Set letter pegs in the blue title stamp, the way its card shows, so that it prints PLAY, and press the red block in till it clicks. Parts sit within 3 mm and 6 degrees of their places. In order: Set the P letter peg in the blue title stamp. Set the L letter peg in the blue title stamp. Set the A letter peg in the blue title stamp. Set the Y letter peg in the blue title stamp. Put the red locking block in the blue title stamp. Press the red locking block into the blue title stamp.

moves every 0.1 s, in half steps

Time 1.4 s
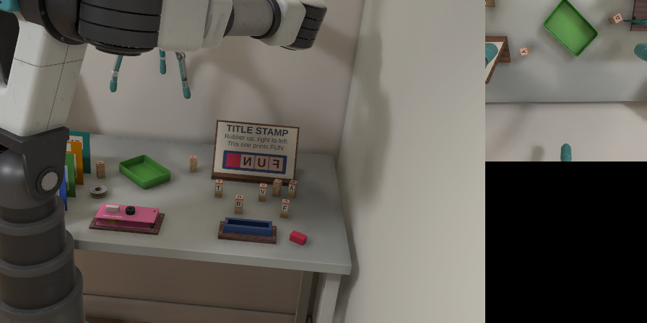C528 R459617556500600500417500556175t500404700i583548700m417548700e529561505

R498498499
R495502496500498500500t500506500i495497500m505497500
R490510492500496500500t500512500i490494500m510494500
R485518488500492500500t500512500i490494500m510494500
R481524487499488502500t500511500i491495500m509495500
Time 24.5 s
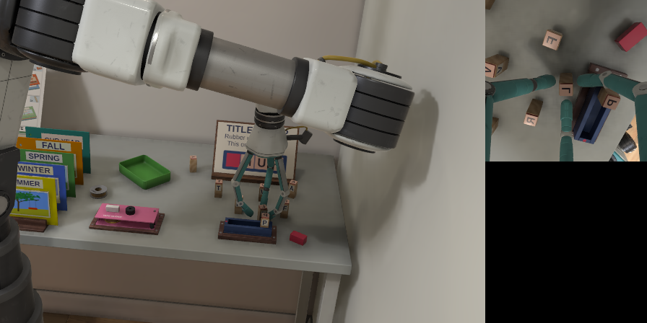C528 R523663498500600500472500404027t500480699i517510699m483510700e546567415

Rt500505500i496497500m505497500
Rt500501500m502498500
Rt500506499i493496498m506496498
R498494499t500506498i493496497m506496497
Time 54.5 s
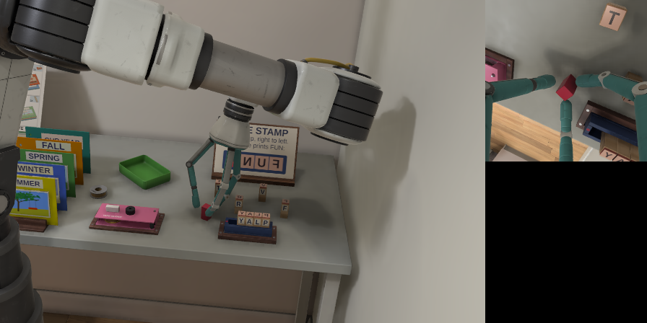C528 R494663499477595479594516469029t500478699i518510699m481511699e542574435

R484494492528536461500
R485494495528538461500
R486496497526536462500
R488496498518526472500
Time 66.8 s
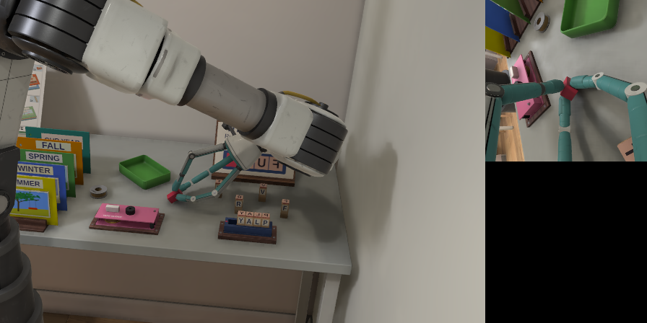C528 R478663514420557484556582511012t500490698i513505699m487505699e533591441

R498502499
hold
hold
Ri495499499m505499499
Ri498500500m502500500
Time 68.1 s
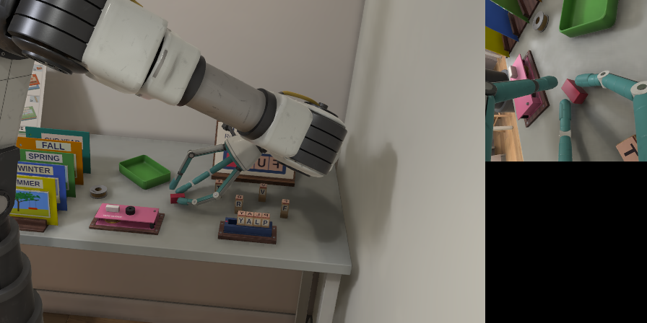C528 R478664514420558484557582511028t500481699i518510699m481510700e532591441

R496496499501500496500
R492494499505500480500
R486492497509500461500
R482490496512500445500
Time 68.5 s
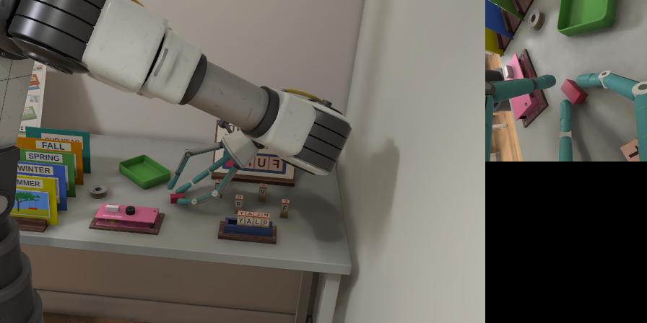C528 R477664514425565485564576512030t500479700i519510699m481510700e534589440

R479490495512500439500
R476492496513500437500
R474494495513500437500
R476494496513500437500
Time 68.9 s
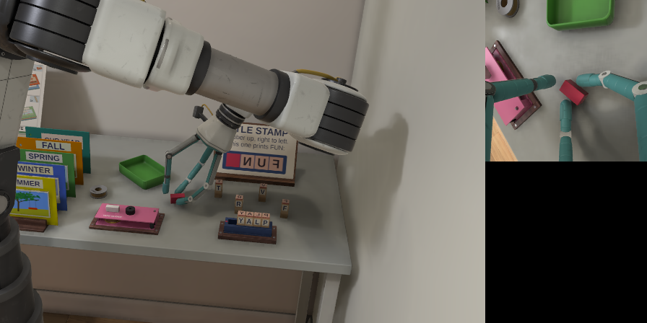C528 R476665514453588490586548517030t500479700i519510699m481510700e539579439

R474496495513500437500
R474500495513498437500
R474502495514498435500e483462581
R474504495514500435500
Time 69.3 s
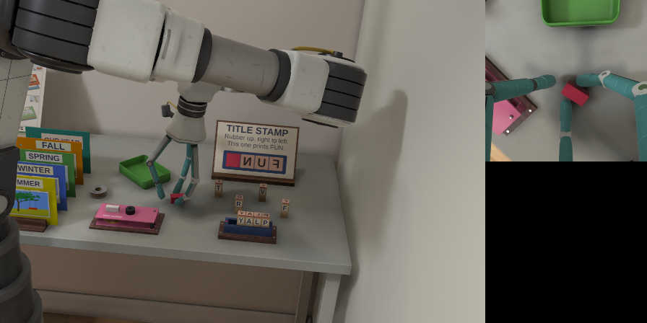C528 R474666513487599497597513520030t500479700i519510699m481510700e538573449

R475502498512500439500
R484502499510500457500
R491498501506500475500
R498498499
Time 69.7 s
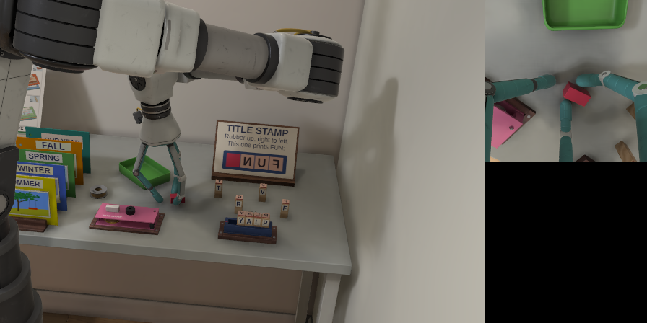C528 R473667513514599503597485520030t500479700i519510699m481510700e533570462

hold
hold
hold
Rt500499500
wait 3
R496500499500502500500
R494498498497502501500
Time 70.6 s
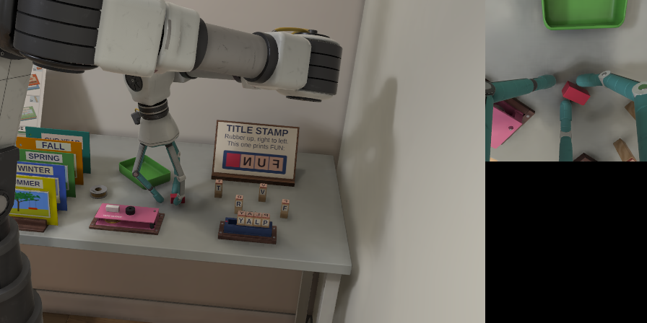C528 R473667513516599504597484520030t500479699i519510699m481510700e532570462

hold
hold
R496498499500502500500
hold
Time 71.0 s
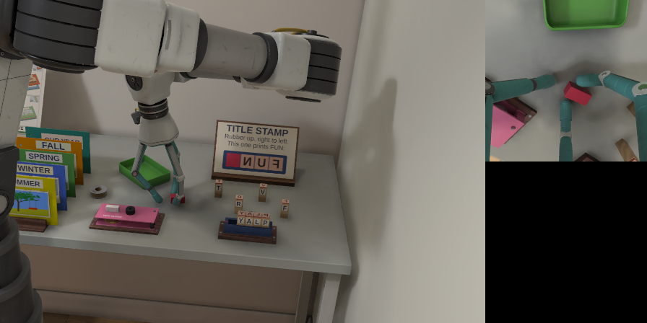C528 R473667513515599502597485519030t500478699i519510699m481510700e532571463

hold
hold
Rt500504500i496498500m505498500
hold
Rt500505500i496498500m505497500
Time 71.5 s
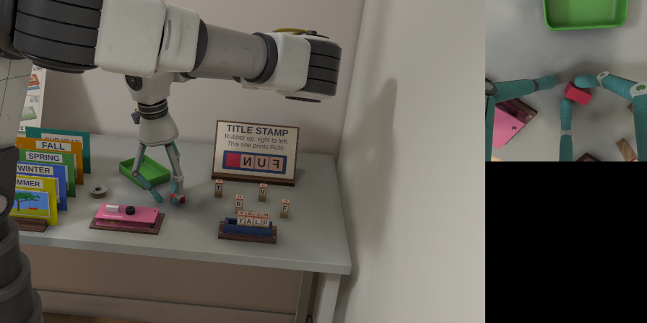C528 R473667513515599503597485519023t500482699i516509699m485509700e532571463

Rt500505500i496498500m504497500
Rt500501500i499500500m501499500
Rt500503499i494497498m506497498
Rt500503498m507497497
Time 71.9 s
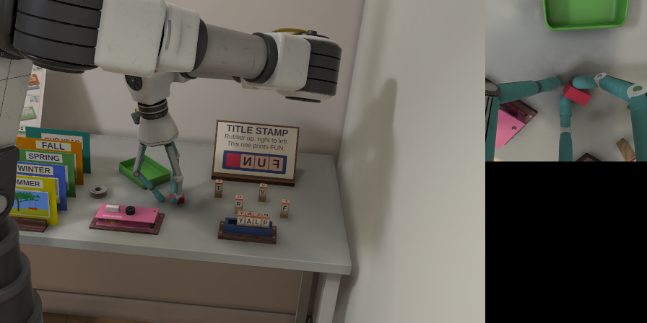C528 R473667513515599503597485519017t500485699i514508699m487507700e532571463

Rt500505498i492496497m508496497
Rt500503499i493497498
hold
hold
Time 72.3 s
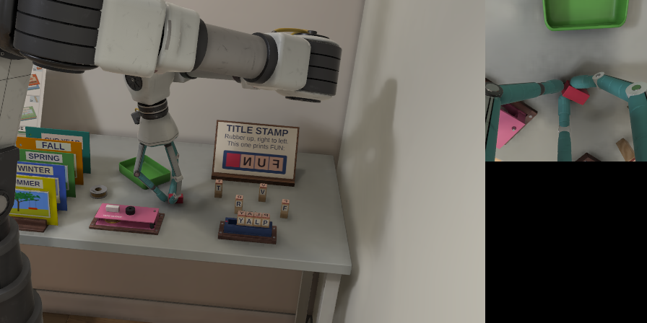C528 R473667513515599503597485519012t500490697i513505699m488504699e532571463

hold
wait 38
R498488499
R499468497499500504500
R503452491498500512500
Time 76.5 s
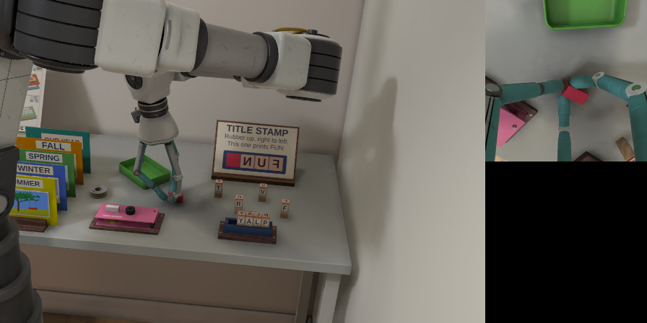C528 R473665513515599502597485519012t500490697i513505699m488504699e533570462

R511446480497500522500
R519452468493500533500
R527462458492500544500
R531472453489500551500
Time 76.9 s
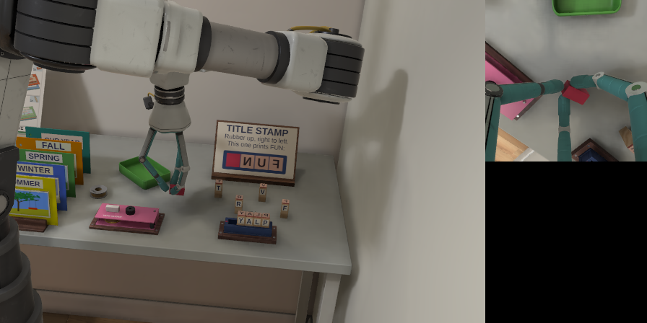C528 R474657508498600499598502519012t500490697i513505699m488504699e539567450

R534480448490500556500
R534484448489500557500
R535488446491500558500
R535492446489500557500
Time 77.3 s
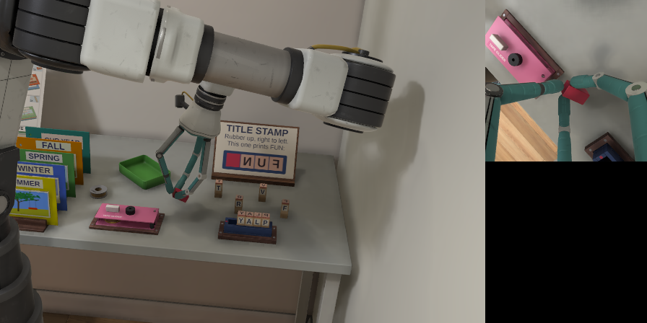C528 R478654499467594493592534518012t500490697i513505699m488504699e545568429

R535496446489500557500
R535500446489500557500
R533506446491500558500
R531514445491502556500
